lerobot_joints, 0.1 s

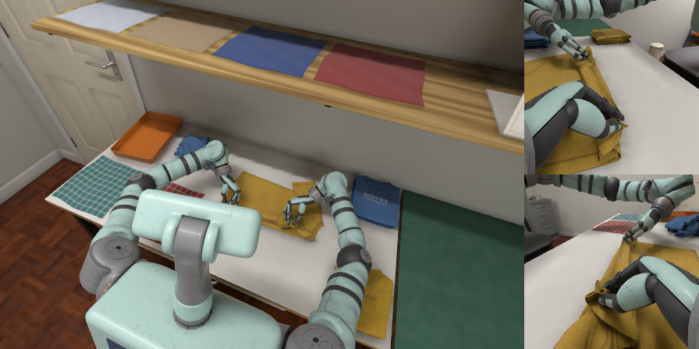R joints 80 30 -44 49 163 -131 9, 528 -82 836, -71 0 -70, -1 100 1, 0, tips 14 32 105, 18 43 106, 4 46 105. L joints 74 49 -52 70 164 -118 7, 499 158 832, -70 0 -72, -9 99 9, 0, tips 9 -34 103, 18 -41 105, 6 -47 105. Torso joints 142. Base. Camera -2 -145 1641, 64 22 -74, 38 -92 5
{"right_j1.pos": 79.6, "right_j2.pos": 29.9, "right_j3.pos": -44.1, "right_j4.pos": 48.6, "right_j5.pos": 163.4, "right_j6.pos": -131.4, "right_j7.pos": 9.4, "right_grip.pos": 0, "right_thumb_x.pos": 13.8, "right_thumb_y.pos": 31.7, "right_thumb_z.pos": 104.6, "right_index_x.pos": 18.3, "right_index_y.pos": 43.4, "right_index_z.pos": 105.9, "right_middle_x.pos": 4.2, "right_middle_y.pos": 45.6, "right_middle_z.pos": 105.0, "left_j1.pos": 74.2, "left_j2.pos": 48.8, "left_j3.pos": -51.9, "left_j4.pos": 69.6, "left_j5.pos": 163.5, "left_j6.pos": -118.3, "left_j7.pos": 7.3, "left_grip.pos": 0, "left_thumb_x.pos": 9.2, "left_thumb_y.pos": -34.3, "left_thumb_z.pos": 103.4, "left_index_x.pos": 18.4, "left_index_y.pos": -41.2, "left_index_z.pos": 105.2, "left_middle_x.pos": 5.9, "left_middle_y.pos": -46.5, "left_middle_z.pos": 104.7, "t1.pos": 141.9, "forward.pos": 0.0, "left.pos": 0.0, "turn_left.pos": 0.0}

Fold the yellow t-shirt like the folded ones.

{"right_j1.pos": 76.6, "right_j2.pos": 27.5, "right_j3.pos": -37.4, "right_j4.pos": 48.6, "right_j5.pos": 163.8, "right_j6.pos": -138.3, "right_j7.pos": 19.9, "right_grip.pos": 0, "right_thumb_x.pos": 18.9, "right_thumb_y.pos": 70.1, "right_thumb_z.pos": 80.2, "right_index_x.pos": 14.0, "right_index_y.pos": 14.9, "right_index_z.pos": 88.7, "right_middle_x.pos": 4.2, "right_middle_y.pos": 32.5, "right_middle_z.pos": 97.5, "left_j1.pos": 73.0, "left_j2.pos": 48.1, "left_j3.pos": -50.7, "left_j4.pos": 69.3, "left_j5.pos": 163.9, "left_j6.pos": -120.2, "left_j7.pos": 11.8, "left_grip.pos": 0, "left_thumb_x.pos": 18.1, "left_thumb_y.pos": -69.9, "left_thumb_z.pos": 79.9, "left_index_x.pos": 14.0, "left_index_y.pos": -15.1, "left_index_z.pos": 88.9, "left_middle_x.pos": 4.4, "left_middle_y.pos": -34.0, "left_middle_z.pos": 98.2, "t1.pos": 141.2, "forward.pos": 0.1, "left.pos": 0.2, "turn_left.pos": 0.0}
